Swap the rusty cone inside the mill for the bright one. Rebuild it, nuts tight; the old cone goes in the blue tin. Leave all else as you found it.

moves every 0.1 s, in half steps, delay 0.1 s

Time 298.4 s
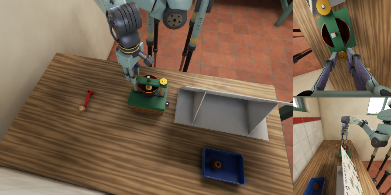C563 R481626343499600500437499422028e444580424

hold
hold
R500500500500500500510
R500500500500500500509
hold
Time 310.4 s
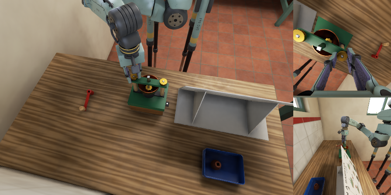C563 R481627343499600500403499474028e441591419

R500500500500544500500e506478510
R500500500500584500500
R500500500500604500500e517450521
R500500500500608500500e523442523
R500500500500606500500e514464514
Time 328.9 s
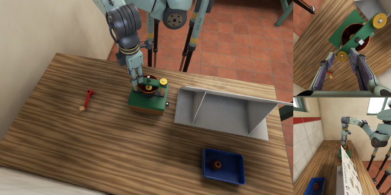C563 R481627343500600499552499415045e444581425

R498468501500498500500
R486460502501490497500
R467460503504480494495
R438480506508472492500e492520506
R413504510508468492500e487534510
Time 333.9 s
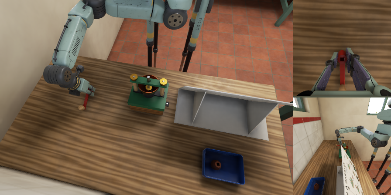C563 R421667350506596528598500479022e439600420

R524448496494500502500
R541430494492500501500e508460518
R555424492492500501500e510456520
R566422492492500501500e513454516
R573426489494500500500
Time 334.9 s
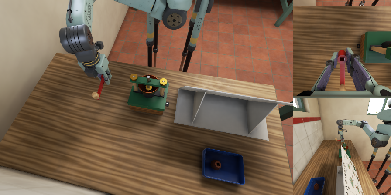C563 R454631346502599515598501479022e444581426

R586440488493500499500e506484484
R586442488491500499500e504490479
R588444487492500501500e504492472
R588448487494500500500e508486466
R590454486494500500500e507490460
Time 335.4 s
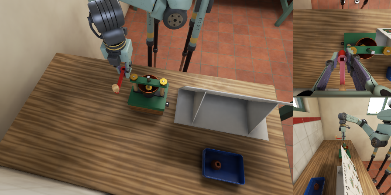C563 R477616343501600507598501479022e446577420

R588464487492500501500e506496456
R575482488491500499500e506494467
R560502492493500499500
R533518495496500500500
R512528497496500500500
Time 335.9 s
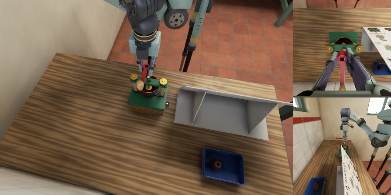C563 R496613340499600501598501479022e447576412

R502524499
R500516500
R500506500
R500502500
hold
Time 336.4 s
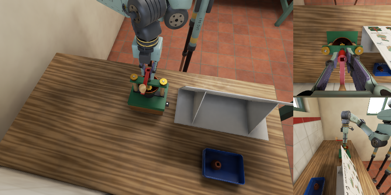C563 R496617340500600500598500479022e446578412

hold
R500500500
R500500500500502500500
R500502500
R500504500
R500508500
R500508500
R500508500
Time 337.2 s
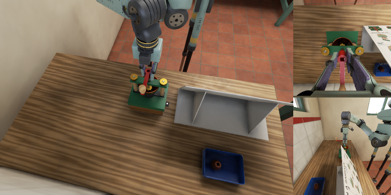C563 R496618340500600500598500478022e446578412

R500506500
R500504500
R500502500
hold
hold
R500510500
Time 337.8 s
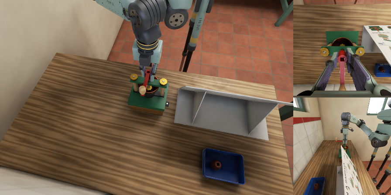C563 R496619340500600500598500478022e446579412

R500520500
R500524500e497506503
R500524500e498504505
R500518500
R500512500
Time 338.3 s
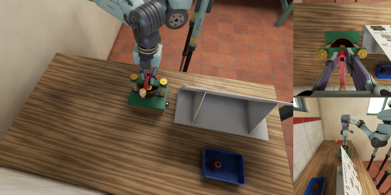C563 R496625340500600500598500478022e445581413

hold
R500502500500500500517
hold
hold
hold
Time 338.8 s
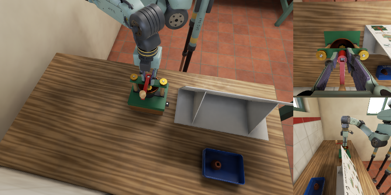C563 R496626340500600500598500478031e445581413

hold
hold
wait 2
R500486500
R500470500
R501450502
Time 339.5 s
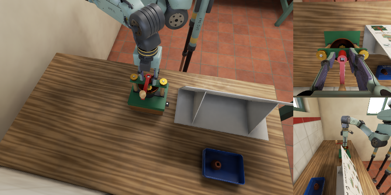C563 R496623340500600500598500478039e445580413

R502434504
R509436522e512470514
R517446545500500500540e509478527
R524464568500500500540e497498534
R528482577502500499540
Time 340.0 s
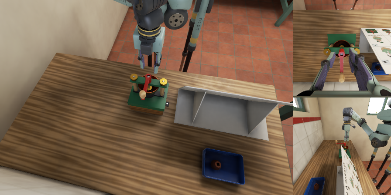C563 R499608347500600499598500478042e447575418

R527494571502500499540
R522500558502500499537
R514502540
R508504525
R505502511
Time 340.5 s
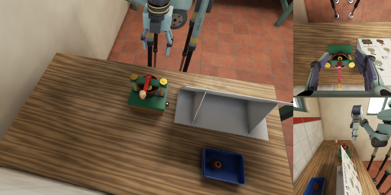C563 R504607363500600499598500478083e446576425

hold
hold
hold
hold
hold
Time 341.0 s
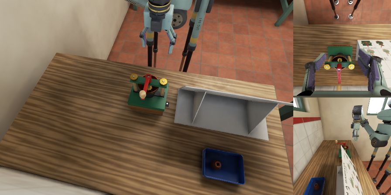C563 R505607363500600500598500478090e446576425

hold
hold
hold
hold
hold
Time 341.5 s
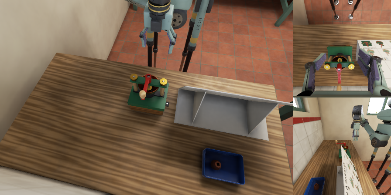C563 R505607363500600500598500478090e446576425

hold
hold
hold
hold
hold
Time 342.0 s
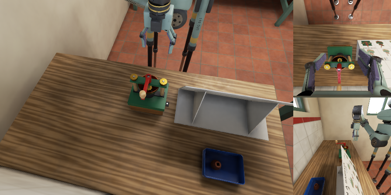C563 R505607363500600500598500478090e446576425

done
